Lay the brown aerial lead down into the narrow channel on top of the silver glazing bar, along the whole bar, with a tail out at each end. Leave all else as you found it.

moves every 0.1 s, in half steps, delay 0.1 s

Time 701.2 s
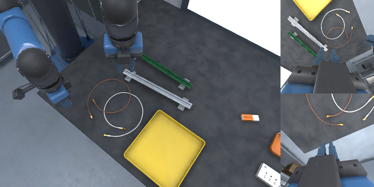C564 R439658319500600500565500424015e393614383 L491628334500600501400500498024e472583411

R536512505502426499500 L489486476497536500500
R535514503499426498500 L489486479500536500500
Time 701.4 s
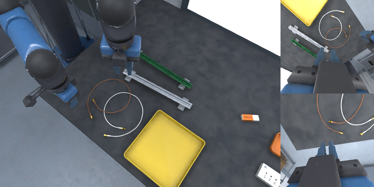C564 R443659320499600500579501439015e395613382 L490627331500600500400500509024e471580408

R531516504499428498500 L491484482500536500500
R525516503500432500500 L495486486500534500500
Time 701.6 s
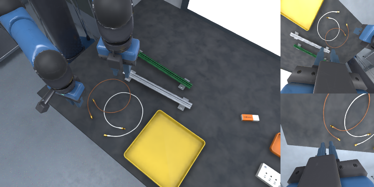C564 R447661320500600500594500465015e397613381 L489626329500600500403500524024e471577406

R521518501500438500500 L496488488500532500500
R518520501499446498500 L495488491500532500500
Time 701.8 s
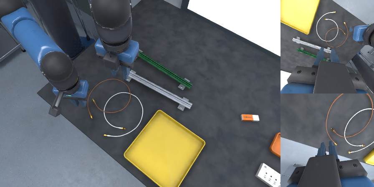C564 R450663320499600500600501496015e398612381 L488624327500600500408500539024e471575405

R514526502500460500500 L497484492500528500500
R510532503500476500500 L496484495500522500500
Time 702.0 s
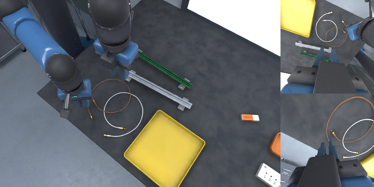C564 R452666320500600500599500516015e399612380 L488622326500600500414500550024e471573404

R507524502499488498500 L498488497500514500500
R503510500
